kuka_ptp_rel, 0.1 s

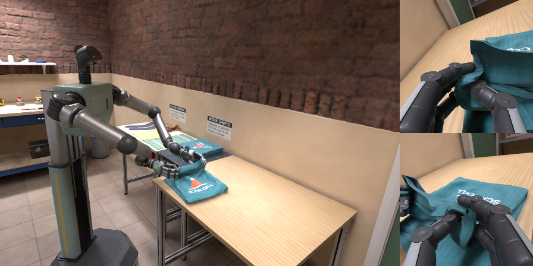R joints 66 5 -116 92 -48 -105 -95, 576 3 88, 97 -13 -18, -16 -98 -13, 3, tips 0 -12 145, 23 -3 145, 0 9 148, -23 1 146. L joints 56 45 -103 87 30 -16 132, 708 149 88, 88 -42 -23, -48 -74 -47, 0, tips 0 5 143, 23 3 143, 0 -13 149, -23 3 144. Torso joints 790. Base. Camera 861 -1264 737, -12 95 -30, 99 14 4

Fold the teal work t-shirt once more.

R: PTP_REL {A1 -0.47, A2 -1.52, A3 -1.59, A4 -1.77, A5 -0.05, A6 -1.32, A7 0.03}
R: GRIP(0.0)
L: PTP_REL {A1 -1.29, A2 -0.91, A3 -1.19, A4 -1.56, A5 4.77, A6 0.72, A7 -0.09}
